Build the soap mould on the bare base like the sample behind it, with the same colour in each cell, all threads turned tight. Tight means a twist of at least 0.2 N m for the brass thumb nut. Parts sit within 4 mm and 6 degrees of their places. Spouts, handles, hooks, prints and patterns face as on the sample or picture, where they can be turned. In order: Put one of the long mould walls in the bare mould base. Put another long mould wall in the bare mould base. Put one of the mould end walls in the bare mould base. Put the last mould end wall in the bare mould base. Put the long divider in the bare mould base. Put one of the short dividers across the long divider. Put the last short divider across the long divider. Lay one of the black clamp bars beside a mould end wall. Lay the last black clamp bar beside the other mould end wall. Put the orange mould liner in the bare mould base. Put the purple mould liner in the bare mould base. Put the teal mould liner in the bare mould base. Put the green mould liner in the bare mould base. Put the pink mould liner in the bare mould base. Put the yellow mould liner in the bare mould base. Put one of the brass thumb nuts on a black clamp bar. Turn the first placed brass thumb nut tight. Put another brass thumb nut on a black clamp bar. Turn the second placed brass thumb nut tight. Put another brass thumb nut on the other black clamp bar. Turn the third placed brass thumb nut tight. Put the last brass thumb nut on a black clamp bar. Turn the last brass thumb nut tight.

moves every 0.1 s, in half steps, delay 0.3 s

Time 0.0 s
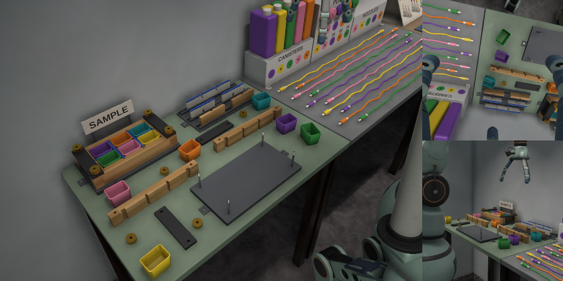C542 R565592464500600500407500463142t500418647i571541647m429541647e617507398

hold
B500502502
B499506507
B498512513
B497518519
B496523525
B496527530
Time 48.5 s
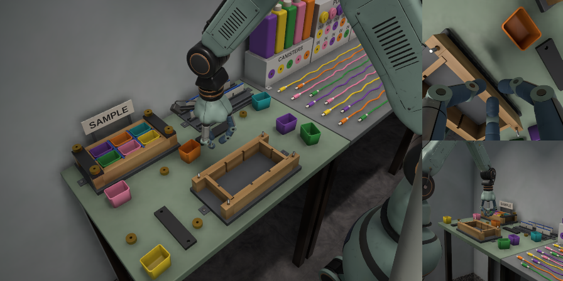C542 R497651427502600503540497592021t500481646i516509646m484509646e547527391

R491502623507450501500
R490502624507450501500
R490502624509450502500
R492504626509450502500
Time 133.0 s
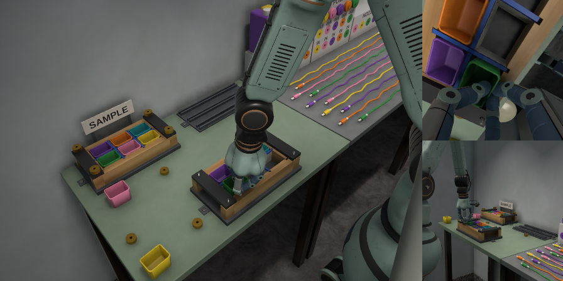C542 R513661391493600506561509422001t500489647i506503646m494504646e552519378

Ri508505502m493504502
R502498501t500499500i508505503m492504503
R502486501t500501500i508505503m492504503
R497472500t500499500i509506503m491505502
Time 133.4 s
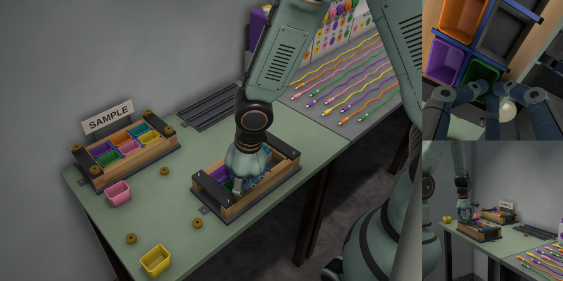C542 R513661391493600506561509422007t500484646i509504644m492505644e551519378

R487456500i503502500m497502500
R472450500i499500499m500500499
R445466501t500499500i497498499m502499499
R418486502497500497500m502499500
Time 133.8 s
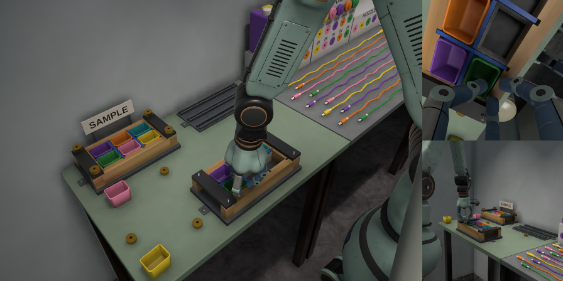C542 R513658391493600506561509421021t500483646i517510647m483510647e554517377

R391498503497500495500
R378502503
R372504503497500497500
R372504503497500497500
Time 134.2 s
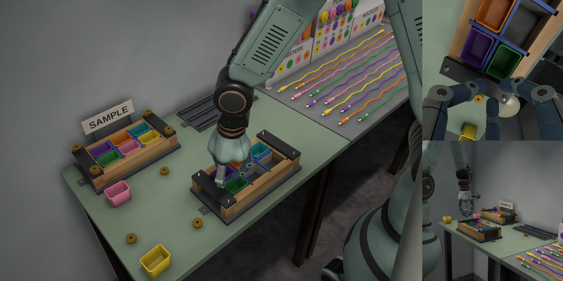C542 R501650391493600505561508421022t500482646i516509646m483510646e554517375

R374504502497500497500
R375504503498500499500
R377504504498500499500
R384504502498500499500
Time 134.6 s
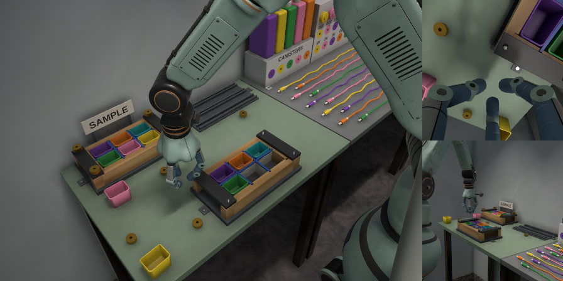C542 R474651392497600503562504421021t500482646i516509646m484509647e537528377

R402506502498500499500
R428510502
R457516501499500502500
R482520500
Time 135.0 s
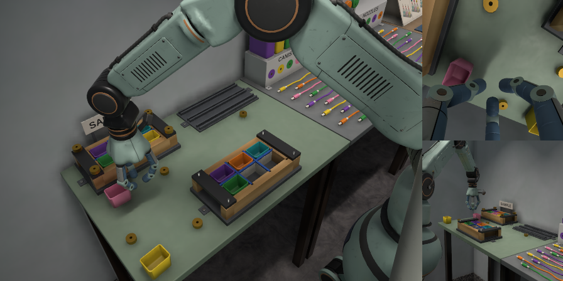C542 R447651392500600501562501421021t500482646i516509646m484509647e521545377

R494514501
hold
hold
R502502501
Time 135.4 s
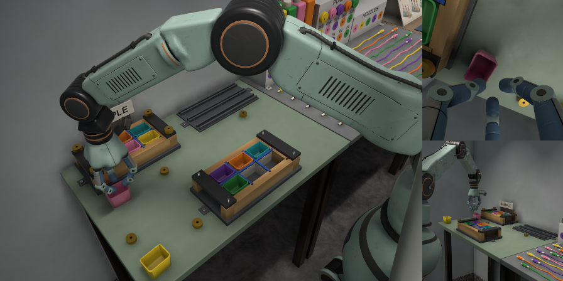C542 R437655392501600500562499421021t500482646i516509646m484509647e514556377

R499512502
R499524502
R500536500
R500540500
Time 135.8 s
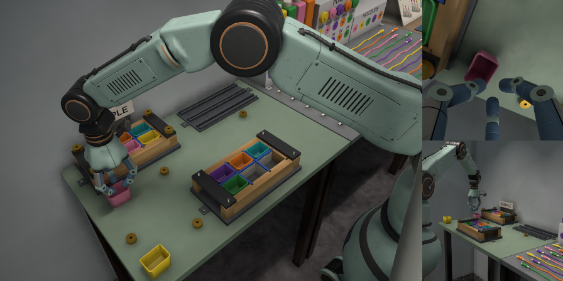C542 R436656392500600500562500421021t500482646i516509646m484509647e513556377

R500538500
R500528500t500505500i496498500m505497500
R500516500
Rt500505500i496498500m505497500
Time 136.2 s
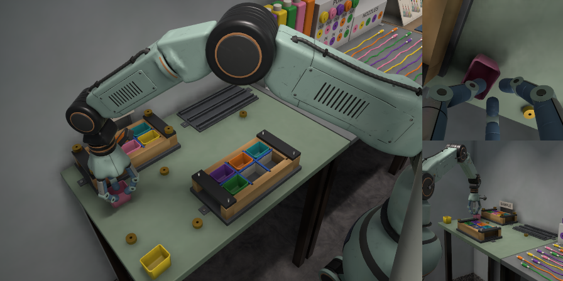C542 R436664392501600500562500421021t500482646i516509646m484509647e512560378

Rt500505500i496498500m505497500
R500498500500502500500t500505500i496498500m505497500
Rt500505500i496498500m505497499
Rt500499500i496497500m501499499
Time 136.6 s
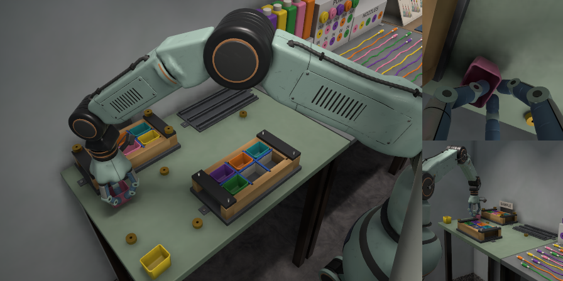C542 R436667392500600500562500421010t500487646i512507646m489506647e511562378

Ri495497500
Rt500499499i495496499
Rt500506498i496497497m505497498
Rt500511495i491494493m511494494
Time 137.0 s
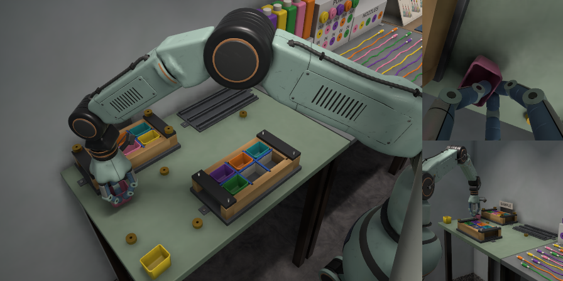C542 R436666392500600500561500421005t500488647i508506647m492505647e511562378

Rt500515493i486491489m516491490
R500492500t500514493i485490489m516490489
R500478500
R503460500i486491490
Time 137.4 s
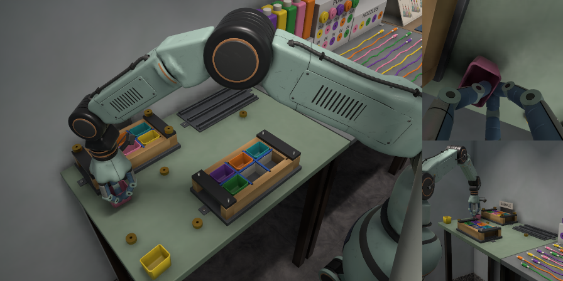C542 R436666392500600500561500421001t500490647i506504646m493505646e511562378

R507442501
R520428501
R537426502500498500500
R559440507
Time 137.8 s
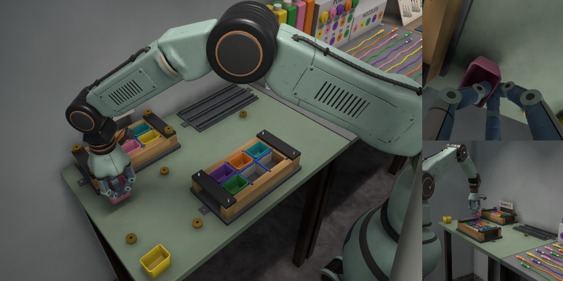C542 R437660392500600500561500421000t500490647i505504646m494504646e512559378

R578454510
R598474511
R612490512500498497500
R615496512
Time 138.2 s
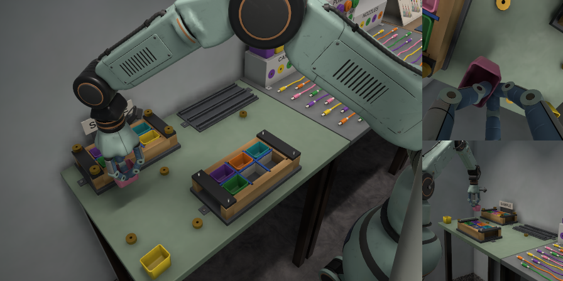C542 R447646393500600500562500421000t500490647i505504646m494504646e520545377

R616498513500498500500
R619500513500498500500
R619500513
R615500512500498497500
